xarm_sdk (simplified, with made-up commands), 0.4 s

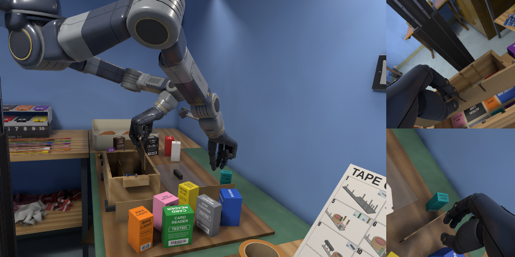R 569 -197 165, 1 1 -100, 88 48 1, 15, tips 16 32 125, 24 62 125, 6 62 126, -10 40 66, -21 39 59. L 352 -3 194, -7 0 -100, 100 0 -7, 0, tips 15 -39 124, 24 -52 126, 6 -53 125, -10 -42 56, -22 -41 51. Base. Camera 172 -905 462, 38 90 -22, 92 -38 8
right.set_servo_cartesian([569.2, -196.9, 165.2, 179.5, -0.2, 118.5])
right.set_gripper_position(134)
right.move_thumb(15.6, 31.7, 124.5)
right.move_index(23.8, 61.8, 125.2)
right.move_middle(6.0, 61.9, 125.6)
right.move_ring(-9.8, 40.0, 66.1)
right.move_little(-21.0, 39.4, 59.4)
left.set_servo_cartesian([352.5, -3.1, 194.1, -176.1, -0.1, 89.8])
left.set_gripper_position(0)
left.move_thumb(14.9, -39.3, 124.4)
left.move_index(23.8, -51.6, 125.6)
left.move_middle(6.1, -53.0, 125.4)
left.move_ring(-10.3, -42.4, 56.2)
left.move_little(-21.8, -41.4, 51.5)
base.move(0.0, 0.0, 0.0)

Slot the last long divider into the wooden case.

right.set_servo_cartesian([569.1, -197.0, 165.2, 179.6, -0.2, 118.5])
right.set_gripper_position(132)
right.move_thumb(15.6, 31.6, 124.5)
right.move_middle(6.0, 61.9, 125.5)
right.move_ring(-9.9, 39.9, 66.0)
right.move_little(-20.7, 39.5, 59.5)
left.set_servo_cartesian([354.1, -1.8, 180.6, -173.9, -0.9, 93.3])
left.move_thumb(16.5, -54.2, 118.6)
left.move_index(21.4, -42.8, 121.9)
left.move_middle(5.8, -45.6, 122.0)
left.move_ring(-10.6, -42.1, 56.0)
left.move_little(-21.1, -40.9, 51.7)
base.move(0.1, 0.0, 0.0)
